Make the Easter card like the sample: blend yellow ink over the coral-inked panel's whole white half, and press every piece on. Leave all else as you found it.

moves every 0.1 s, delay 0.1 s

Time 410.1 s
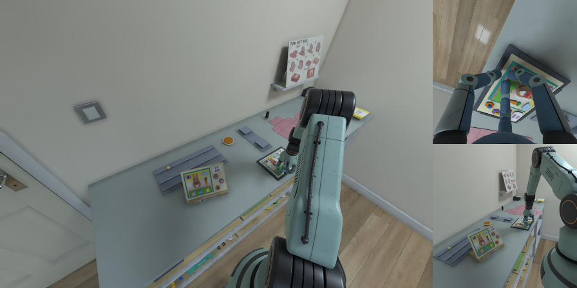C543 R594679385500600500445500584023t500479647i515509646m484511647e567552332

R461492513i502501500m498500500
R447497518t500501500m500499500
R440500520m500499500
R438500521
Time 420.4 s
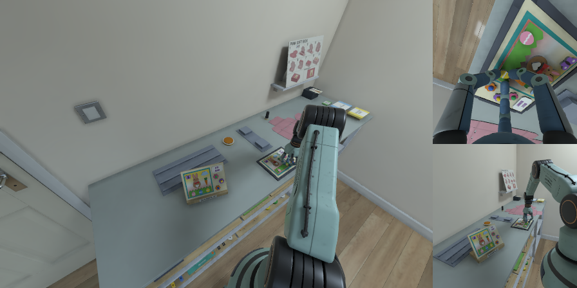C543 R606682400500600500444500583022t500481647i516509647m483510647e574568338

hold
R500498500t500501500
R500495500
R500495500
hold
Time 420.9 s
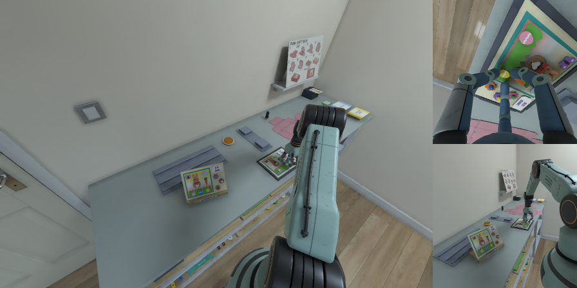C543 R606681400500600500444500583021t500482647i516510647m484509647e574567338

hold
hold
Rt500505500i495497500m505497500
hold
Rt500506500i495497500m505497500
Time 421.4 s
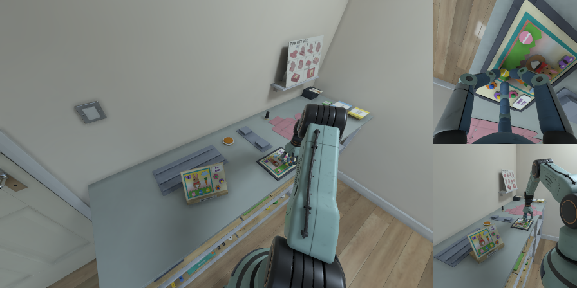C543 R606681400500600500444500583014t500485647i513508647m487507647e574567338

Rt500506500i495497500m505497500
Rt500505500i495497500m505497500
Rt500506500i495497500m505497500
Rt500506499i495496499m506497499
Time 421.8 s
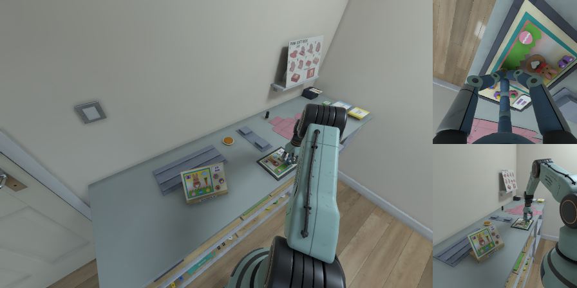C543 R606681400500600500444500583001t500492647i508505647m492504648e574567338

Rt500503498i496497497m505497497
R500502500t500505497i494496496m507496496
R500506499t500505498i494496497
R500507499
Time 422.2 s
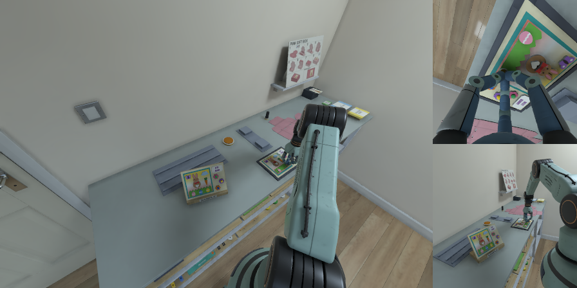C543 R606682400500600500444500583000t500493647i507504647m494504647e574567338

R500505500
R500505500t500508496i490494494m510494494
Rt500515491i481489487m519489487
Rt500522486i473484478m527484478
hold
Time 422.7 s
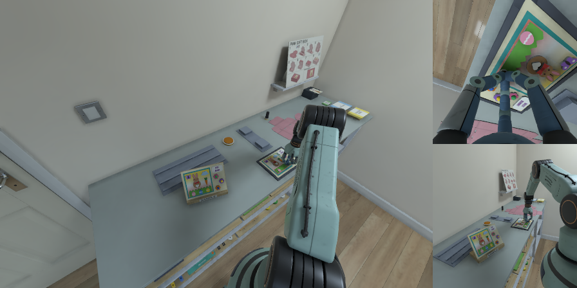C543 R606682401500600500444500583000t500494646i505503646m495503646e575568338

Rt500521486
R499501499
R499497499
R500495499
R500496500
hold
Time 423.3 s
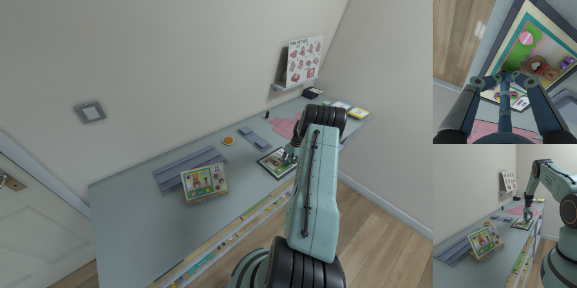C543 R606681400500600500444500583000t500494646i505503646m495503646e574567338

hold
hold
R500498500
R500496500500498500500
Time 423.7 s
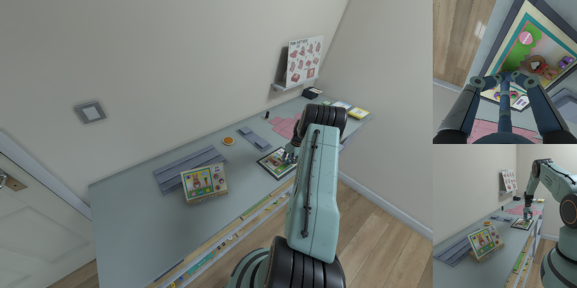C543 R606680400500600500443500582000t500494646i505503646m495503646e574566338

R498497498500490500500t500515491i481489486m520489486
R495499497499480500500t500508495i489494493m512494493
R492501495499468501500t500502498i497499498m504499498
R489502493500459501500t500502498
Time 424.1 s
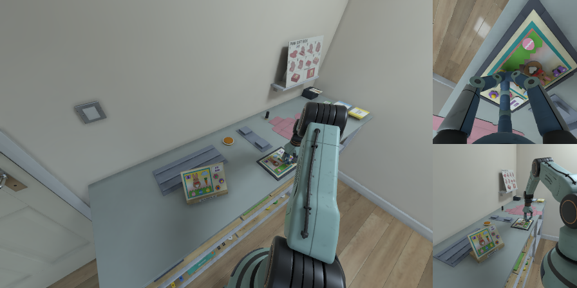C543 R604680399500600499421500562000t500493646i506504647m494504647e573565337

R489501493500456500500t500502498
R489500493500457500500m504498497
R491501494500465500500
R494501496500475500500
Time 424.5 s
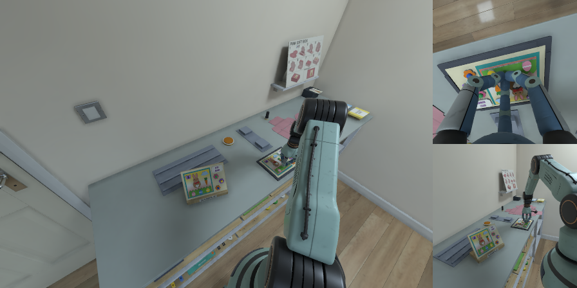C543 R599680396501600500400501505000t500492646i507504647m494504647e571561337

R497500498500487500500
hold
R500500500500499500500t500503499
hold
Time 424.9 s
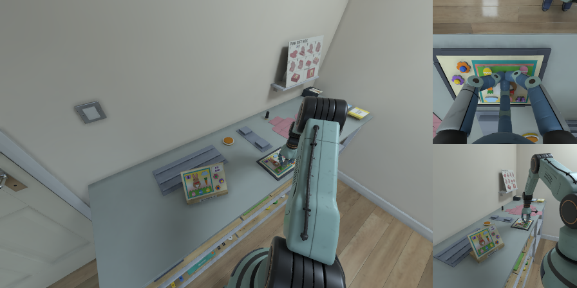C543 R599680395501600500400501493000t500492646i507504647m494504646e570560336

hold
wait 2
R500507500
R500514500
R500513500t500504499
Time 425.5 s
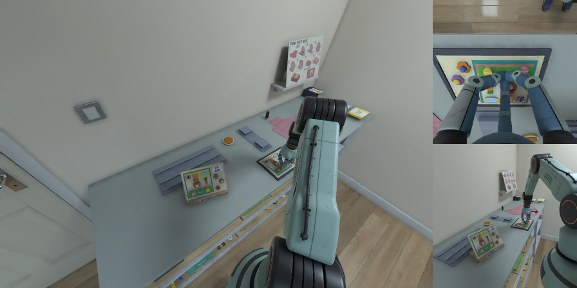C543 R599683395501600500400501493000t500492646i507504647m493504646e571562337

R500508500
R500508499t500511495i487493492m513493492
Rt500518489i478487483m522487483
R499508499t500521486i474485479m526484479
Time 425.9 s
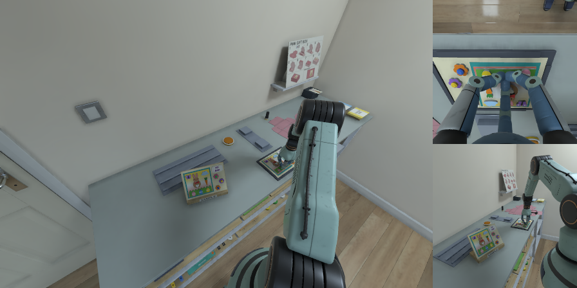C543 R599684396501600501400501493000t500494646i506504646m494505646e571563338

Rt500520487
R499506499i475485480
R499501499
R499495499i474484480m526484480
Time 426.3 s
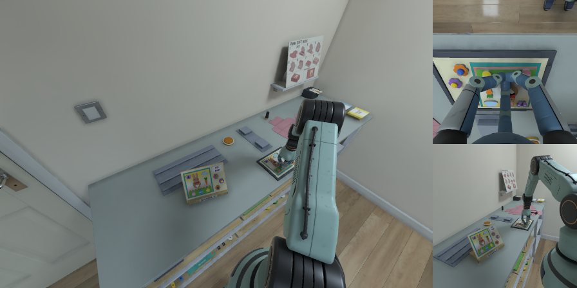C543 R599684396501600500400501493000t500495645i505504645m495504645e571562337

R499495500
R500497500
R500499500
Rt500521487
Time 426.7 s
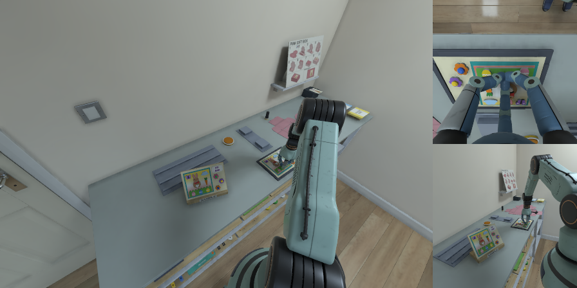C543 R599682395501600500400501493000t500494646i505503646m495503646e570562337

Rt500520487i475485479
R500498500t500512492i483490487m517490487
R499495500t500495498i501500496m499500496
R492488501500499500500t500484500i514508500m486508500
R482483503500496500500t500483501i515509501m484509501
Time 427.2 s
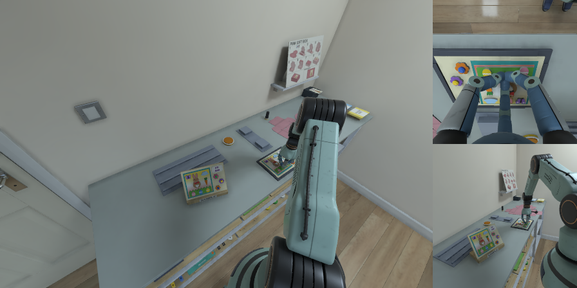C543 R597680396501600500400501492003t500489645i508504644m492504644e569559336

R464488507500492500500
R447496509500488501500m493504501
R439500511500486501500t500499500
R437500511500486500500
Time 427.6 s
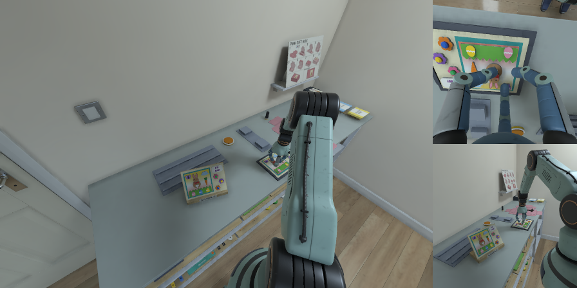C543 R580676399500600500402500479032t500476647i521511647m479512646e558556337

R437500511500486500500
R438500511500487501500
R439500510500487501500
R438501508500486500500
